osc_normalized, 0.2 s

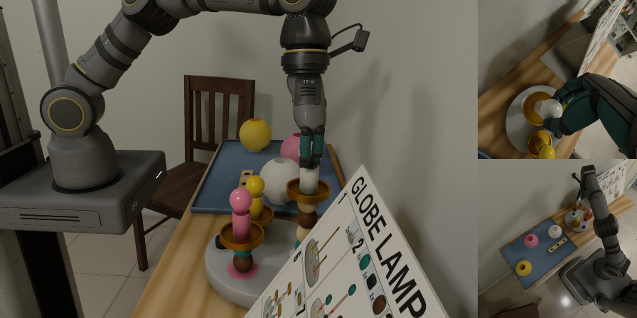R 524 -157 221, 3 43 -90, -4 -90 -43, 25, tips 10 20 104, 18 58 105, 4 57 105. Base. Camera 479 -659 410, -12 92 -38, 99 12 -3

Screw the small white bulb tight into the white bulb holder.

[-0.001, 0.002, -0.004, -0.002, 0.000, -0.257, 0.76, 0.009, -0.001, -0.001, 0.000, 0.000, 0.000, -0.007, 0.001, 0.000, 0.000, 0.000, 0.000]
